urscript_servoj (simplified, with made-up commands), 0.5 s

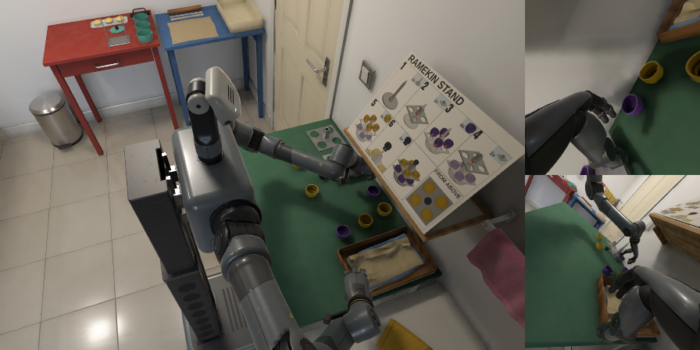R joints -25 107 -29 123 11 24 34, 377 -293 96, 21 18 -96, 39 89 25, 58, tips 17 10 124, 27 84 125, 6 84 124, -16 84 121. L joints 30 27 -45 92 3 -70 34, 637 125 71, 12 29 -95, -97 26 -4, 60, tips 16 -9 124, 27 -85 125, 6 -86 125, -16 -85 121. Torso joints 720. Base. Camera 5 -607 1148, 18 62 -77, 95 -30 -1
right: servoj([-0.4343, 1.8647, -0.4975, 2.1389, 0.1999, 0.4204, 0.5890])
right: rq_move(102)
right: set_thumb([0.017, 0.010, 0.124])
right: set_index([0.027, 0.084, 0.125])
right: set_middle([0.006, 0.084, 0.124])
right: set_ring([-0.016, 0.084, 0.121])
left: servoj([0.5152, 0.4698, -0.7809, 1.6024, 0.0534, -1.2135, 0.5909])
left: rq_move(95)
left: set_thumb([0.016, -0.009, 0.124])
left: set_index([0.027, -0.085, 0.125])
left: set_middle([0.006, -0.086, 0.125])
left: set_ring([-0.016, -0.085, 0.121])
set_torso([0.720])
set_base([0.000, 0.000, 0.0000])

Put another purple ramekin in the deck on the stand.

right: servoj([-0.4326, 1.8629, -0.4992, 2.1382, 0.1971, 0.4199, 0.5906])
right: rq_move(101)
left: servoj([0.5317, 0.5505, -0.8302, 1.6474, 0.2007, -1.0618, 0.3511])
left: rq_move(92)
left: set_thumb([0.017, -0.008, 0.124])
left: set_ring([-0.016, -0.086, 0.121])
set_base([0.000, 0.000, 0.0001])
